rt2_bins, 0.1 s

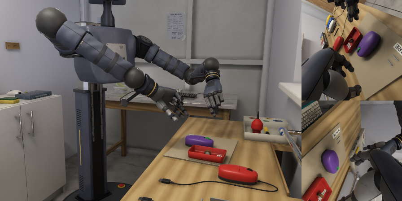R 572 -97 130, 73 21 -66, -31 95 -5, 90, tips 14 -6 124, 24 99 126, 6 99 126, -10 41 66, -21 39 60. L 607 107 118, 33 9 -94, -27 96 0, 19, tips 15 -23 124, 15 -71 126, 6 -44 75, -10 -40 66, -21 -39 59. Base. Camera 1113 -862 358, -66 73 -18, 74 67 1

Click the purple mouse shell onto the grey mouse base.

1 128 128 128 128 128 128 17 128 128 128 128 128 128 128 128 128 128 128 128 128 128 128 128 128 128 128 128 128 204 128 128 128 128 128 128 128 128 128 128 128 128 128 128 128 128 128 128
